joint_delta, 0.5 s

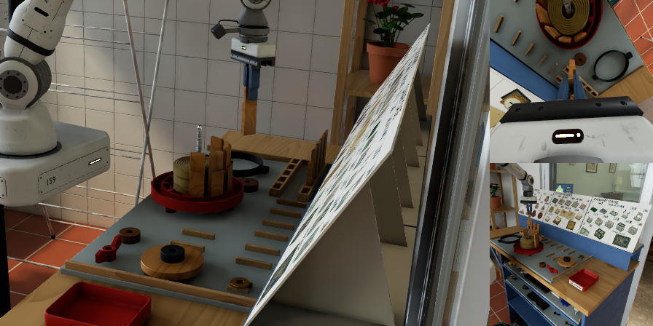R joints -27 20 100 0 59 -31, 518 233 260, 1 1 -100, -85 53 -1, 7. Torso joints 549. Base. Camera 1110 -1098 604, -39 86 -33, 90 43 6

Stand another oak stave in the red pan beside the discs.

R498358663503482785493 B500500500
